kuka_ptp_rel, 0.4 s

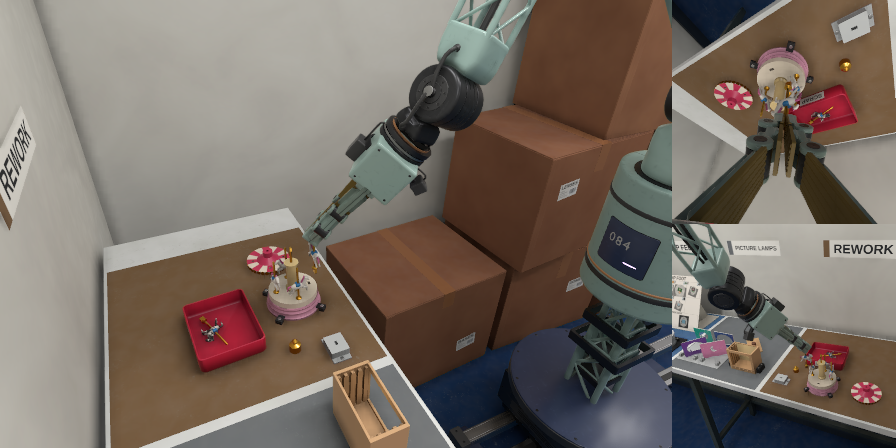R joints 3 38 116 -109 21 139, 877 -152 198, 49 -36 -79, 60 80 1, 2. Torso joints 160. Camera 1135 501 668, -35 -76 -54, -91 42 0

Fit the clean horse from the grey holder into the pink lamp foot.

PTP_REL {A1 2.99, A2 3.64, A3 0.46, A4 -13.28, A5 0.83, A6 11.34}
GRIP(0.0)
